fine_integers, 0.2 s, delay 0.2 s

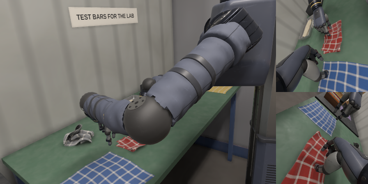R 426 -37 49, 0 0 -100, 40 92 0, 31, tips 16 15 124, 15 79 125, 6 43 74, -10 40 66, -22 39 59. L 491 172 112, 1 1 -100, -13 99 1, 22, tips 15 -21 124, 15 -72 126, 7 -44 74, -10 -40 66, -21 -39 59. Base. Camera 156 809 530, 29 -90 -31, -96 -28 -9
42645,-3657,4884,6420,30734,19,3101,1552,1510,12426,1524,7894,12482,611,4326,7412,-1001,3997,6603,-2151,3904,5943,49146,17169,11222,-2058,31293,123,2190,1483,-2120,12407,1506,-7224,12552,663,-4396,7437,-1017,-4015,6604,-2123,-3939,5941,0,0,0

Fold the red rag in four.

40361,-8829,6358,6203,30773,16,2021,1509,2409,12312,1548,6887,12388,611,4329,7295,-1001,3997,6485,-2098,3916,5919,49110,17135,11201,-2058,31290,133,2167,1494,-2100,12408,1496,-7195,12546,660,-4407,7390,-1028,-4044,6545,-2089,-3942,5940,0,0,-1
